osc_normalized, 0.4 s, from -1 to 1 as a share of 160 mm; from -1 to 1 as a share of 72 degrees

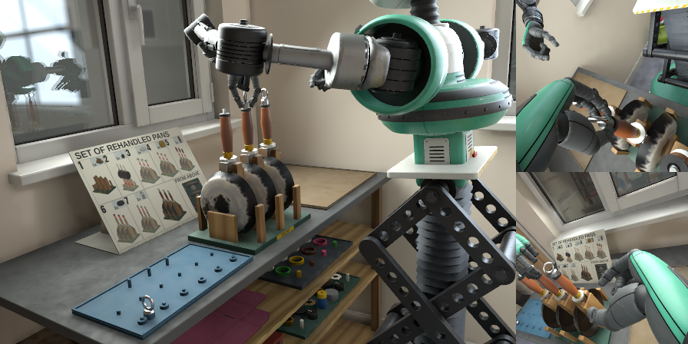R 390 -182 383, 2 88 -47, 100 -2 0, 21, tips 14 22 125, 15 72 126, 6 43 74, -10 40 66, -22 39 59. L 471 107 360, 1 -1 -100, 53 85 0, 13, tips 16 -34 123, 24 -62 125, 6 -61 124, -10 -43 56, -22 -42 51. Base. Camera -275 1145 490, 55 -80 -25, -83 -56 -6

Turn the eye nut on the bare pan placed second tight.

[0.000, 0.000, 0.000, 0.000, 0.000, 0.000, 0.56, 0.000, 0.000, 0.000, 0.000, 0.000, 0.000, 0.000, 0.000, 0.000, 0.000, 0.000, 0.000, 0.000, 0.000, 0.000, 0.002, 0.000, 0.000, -0.002, -0.005, -0.308, 0.65, 0.011, 0.089, 0.025, 0.010, -0.053, 0.013, -0.001, -0.049, 0.014, 0.000, 0.000, 0.000, 0.000, 0.000, 0.000, 0.000, 0.000, 0.000]
